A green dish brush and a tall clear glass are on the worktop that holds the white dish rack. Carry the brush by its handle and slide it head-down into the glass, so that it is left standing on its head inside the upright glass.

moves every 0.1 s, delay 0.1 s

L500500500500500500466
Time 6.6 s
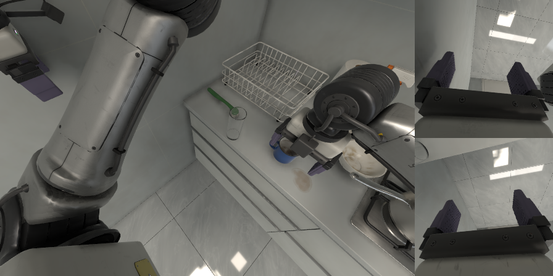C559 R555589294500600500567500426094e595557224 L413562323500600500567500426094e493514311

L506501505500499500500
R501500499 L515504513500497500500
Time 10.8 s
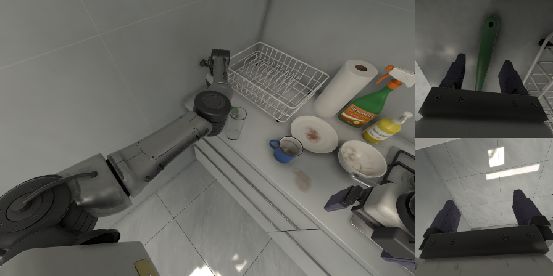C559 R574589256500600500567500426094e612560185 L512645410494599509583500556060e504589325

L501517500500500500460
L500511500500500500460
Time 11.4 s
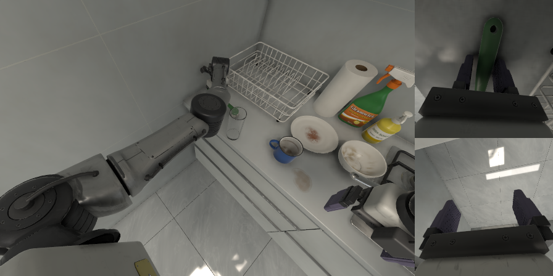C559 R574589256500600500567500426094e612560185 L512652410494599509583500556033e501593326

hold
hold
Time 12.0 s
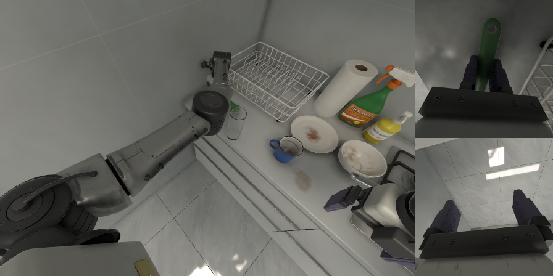C559 R574589256500600500567500426094e612560185 L513644410493599510583500556024e503589326

L505445497512501507500
L505444495513502508500e526482474
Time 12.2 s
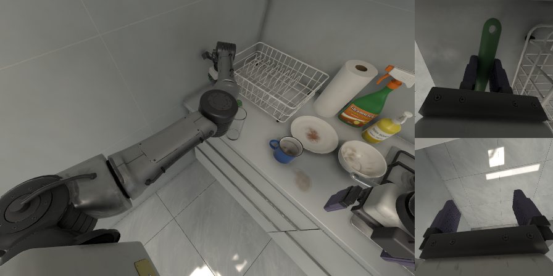C559 R574589256500600500567500426094e612560185 L514632410488598518584500555024e508585322

L505445492514502509500e525484472
L505445490515501509500e524486469
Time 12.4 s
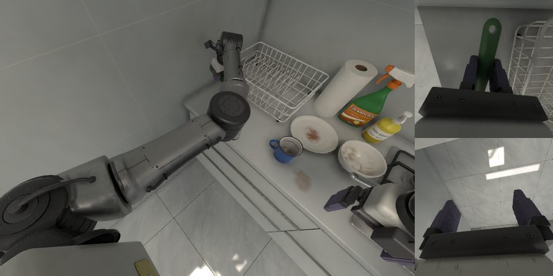C559 R574589256500600500567500426094e612560186 L515620409483594529585499553024e514582316

L505447485516501509500
L505449482516502508500
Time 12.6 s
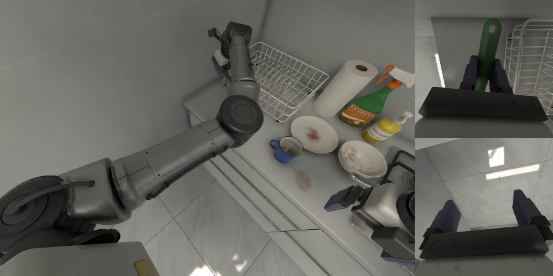C559 R574589256500600500567500426094e612560185 L516607406477589540585499553024e519578309

L505456481515502508500
L504462481514501507500e511516472
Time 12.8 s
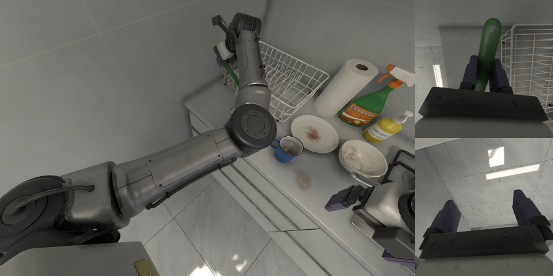C559 R574588256500600500567500426094e611560186 L517596402473582551586497551024e524577301

L503466479514501507500e504536480
L504467476515502506500e497549486
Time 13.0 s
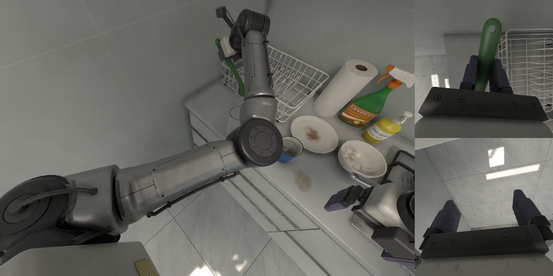C559 R574589256500600500567500426094e611560186 L518588398469574559587496550024e527580295

L506469472516503506500e494549487
L506471469517503507500e493544486
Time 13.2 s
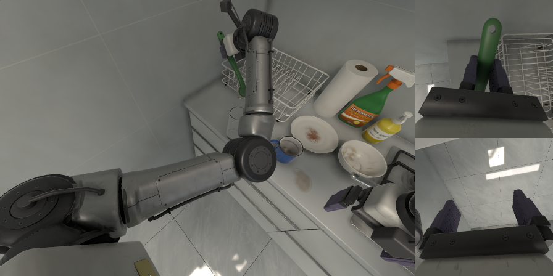C559 R574589256500600500567500426094e612560185 L519581392467565568588495548024e527590292

L505474468518502507500e491541486
L504478466518502506500e489539486
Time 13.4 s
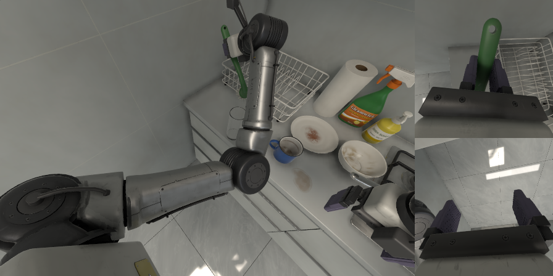C559 R574589256500600500567500426094e612560185 L521575385465554577589493545024e525600288

L504482465518503505500e486539488
L503486465518503505500e481542493
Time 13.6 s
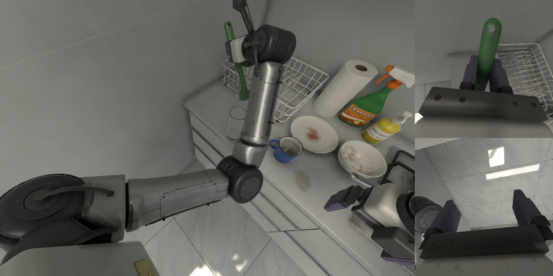C559 R574589256500600500567500426094e612560185 L522570377465541584590491542024e523608285

L503490465518502505500e475543498
L502494465518502505500e470542503
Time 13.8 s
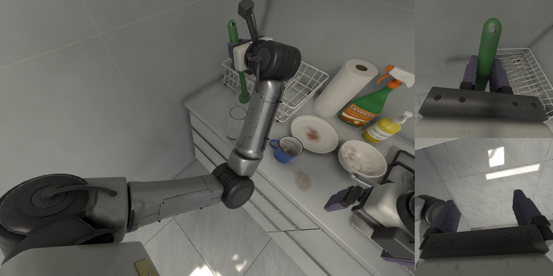C559 R574589256500600500567500426094e612560186 L523567369466528590592489538024e519617283

L502498467517503505500e468539506
L502501473515503504500e469532509
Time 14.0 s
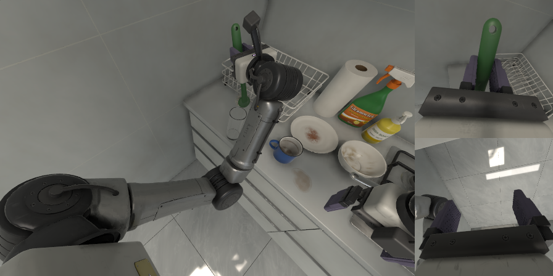C559 R574589256500600500567500426094e612560185 L523566361467514593593487535024e513626283

L501502480512502503500e473524510
L500503486509501502500e479517510
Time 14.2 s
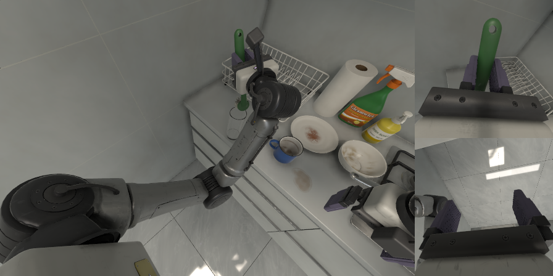C559 R574589256500600500567500426094e612560186 L524566355469504595594486531024e507633285

L500503492506500501500e486511508
L500501497e493504504
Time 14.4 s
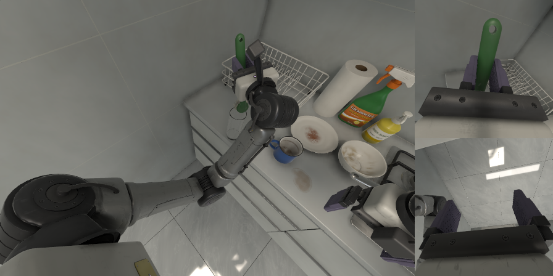C559 R574589256500600500567500426094e612560185 L524566352470497595595486529024e502637286

hold
hold
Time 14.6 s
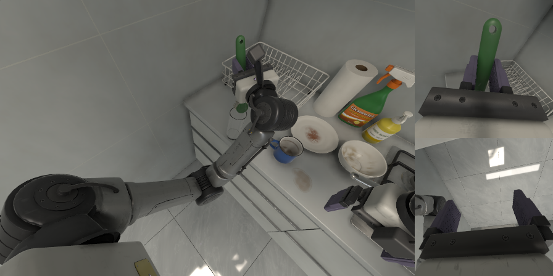C559 R574589256500600500567500426094e612560185 L524567352470496595594485529024e500638287

hold
hold
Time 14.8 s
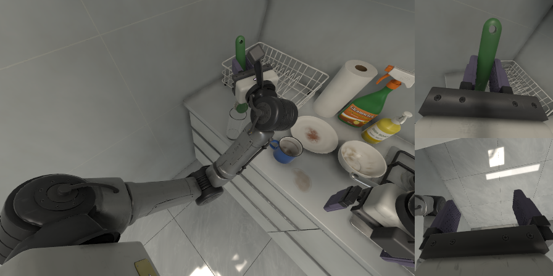C559 R574589256500600500567500426094e612560185 L524567352470496595594485529024e500638287

L499506501500500500506
L499513501
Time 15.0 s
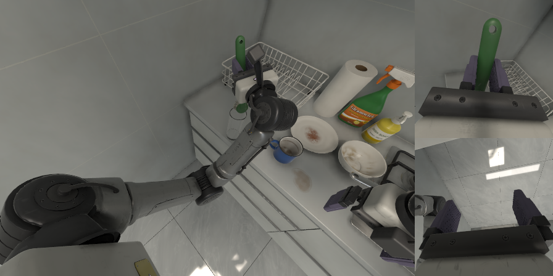C559 R574589256500600500567500426094e612560185 L524567352470496595594485529024e500638287

L499517501
L500519500
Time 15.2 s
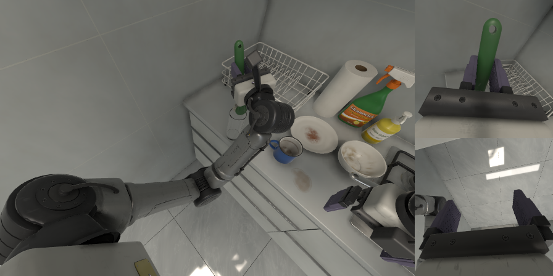C559 R574589256500600500567500426094e612560185 L524571352470496595594485529024e499640287

L500522500
L500526500
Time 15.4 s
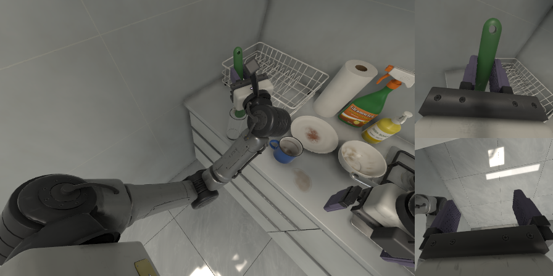C559 R574589256500600500567500426094e612560185 L524575352470496595594485529024e496642285

L500530500
L500532500
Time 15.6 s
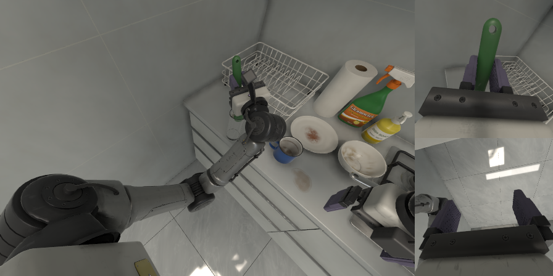C559 R574589256500600500567500426094e612560185 L524581352470496595594485529024e493645283

L500533500
L500532500e482513494
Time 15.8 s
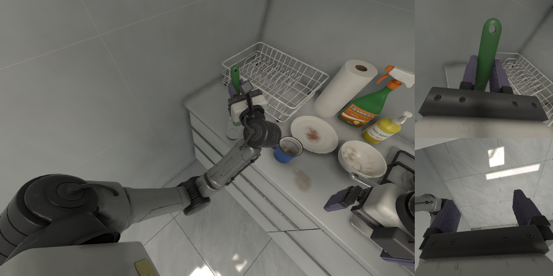C559 R574589256500600500567500426094e612560185 L524588352470496595594485529024e490649281

L500528500
L500524501
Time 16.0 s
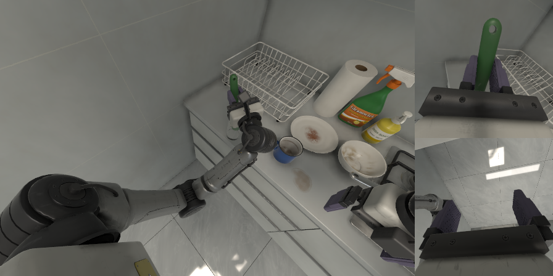C559 R574589256500600500567500426094e612560185 L524595352470496595594485529024e486651279

L500519500
L500515500
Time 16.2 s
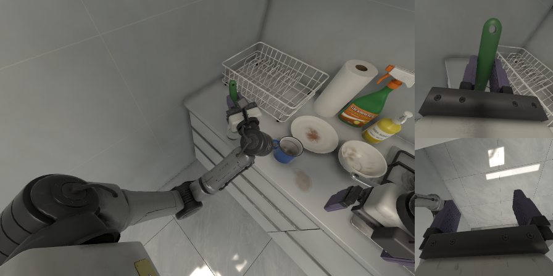C559 R574589256500600500567500426094e612560185 L524600352470496595594485529024e483653278

L500512500
L500509500
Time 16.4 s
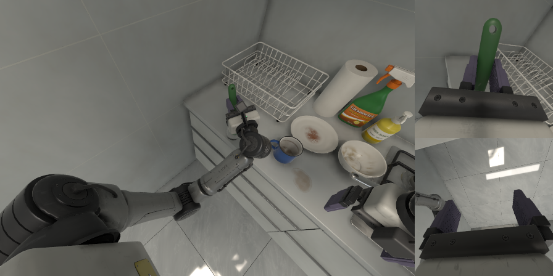C559 R574589256500600500567500426094e612560185 L524603352470496595594485529024e481654277

L500506500499500500500
hold
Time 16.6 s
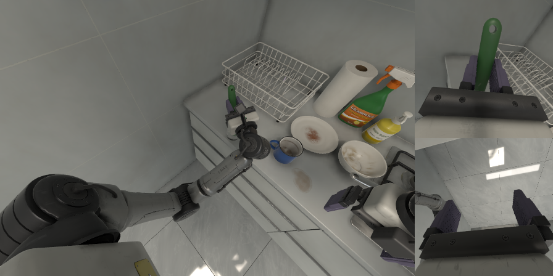C559 R574589256500600500567500426094e612560185 L523604352470495595594485529025e480655277

L501505499
hold
L501505499499500500518
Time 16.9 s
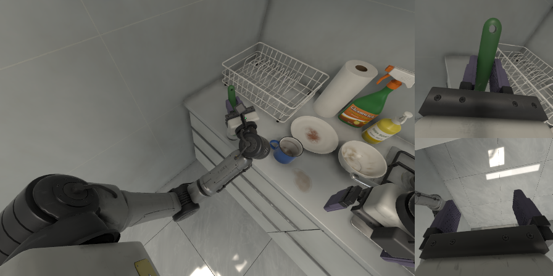C559 R574589256500600500567500426094e612560185 L523604352470495595594485529024e480655277

hold
hold
hold
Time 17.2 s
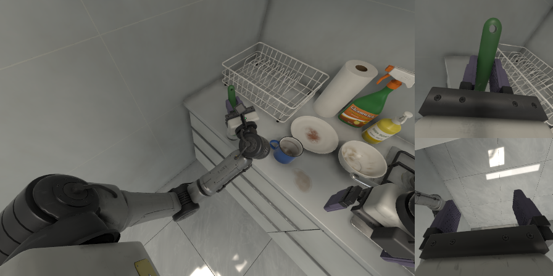C559 R574589256500600500567500426094e612560185 L523604352470495595594484529024e480655277

hold
hold
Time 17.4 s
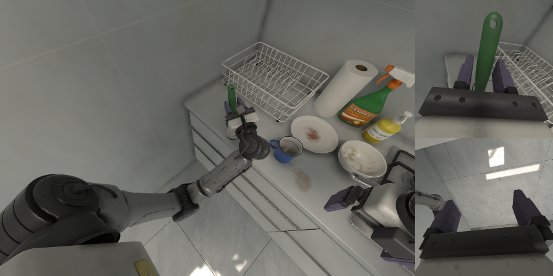C559 R574589256500600500567500426094e612560186 L524605352470496595594485529040e480655277

L500499499499500500537
L502496493
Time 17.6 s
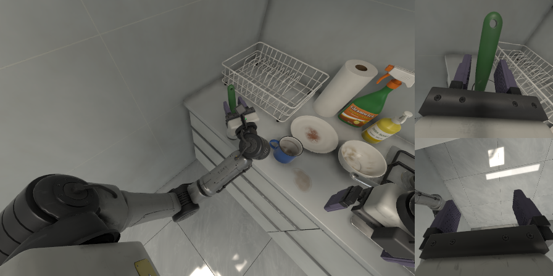C559 R574589256500600500567500426094e612560185 L524605352470496595594485529047e480655277

L505493485
L509489474
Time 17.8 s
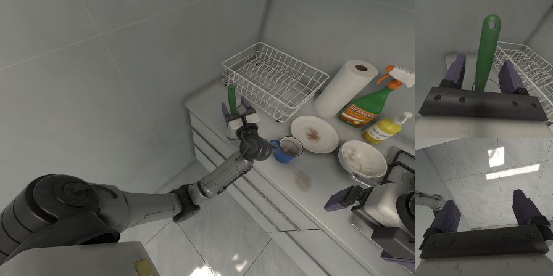C559 R574589256500600500567500426094e612560185 L524604350470497595594485529065e481655276

L511486466
L511485463e510497489
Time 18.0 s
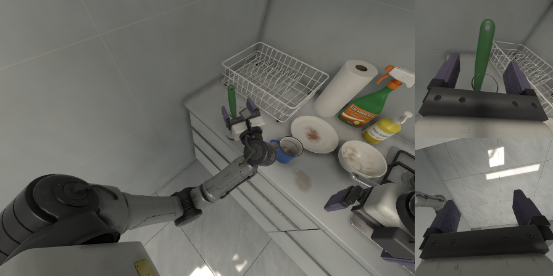C559 R574589256500600500567500426094e612560185 L526601344470497595594485529080e483654273

L510486466e506497501
L508488474501500500500e505497502
